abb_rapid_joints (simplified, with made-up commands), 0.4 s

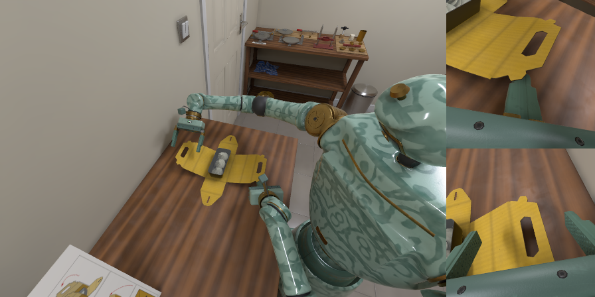R joints 40 65 -15 68 -90 93 -101, 548 -469 71, 42 70 -57, 84 -54 -5, 110. L joints 58 2 -81 106 -138 54 -24, 293 -235 34, -17 -85 -50, -98 19 0, 0. Torso joints 235. Base. Camera 539 160 712, -17 -66 -73, -97 25 -1
T_ROB_R: MoveAbsJ [39.6,65.2,-15.4,68.1,-90.3,93.5,-101.4], v10, fine, tool0;
T_ROB_R: g_MoveTo 110.0;
T_ROB_L: MoveAbsJ [58.0,2.1,-80.7,106.0,-138.2,54.5,-24.4], v10, fine, tool0;
T_ROB_L: g_MoveTo 0.0;
Set_torso [235.5];
Set_base [0.0,0.0,0.0];

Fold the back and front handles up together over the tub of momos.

T_ROB_R: MoveAbsJ [51.9,60.3,-26.1,51.6,-93.3,110.4,-104.3], v200, fine, tool0;
T_ROB_L: MoveAbsJ [57.7,2.1,-80.7,106.2,-139.3,54.6,-23.6], v10, fine, tool0;
Set_base [0.0,0.1,0.0];
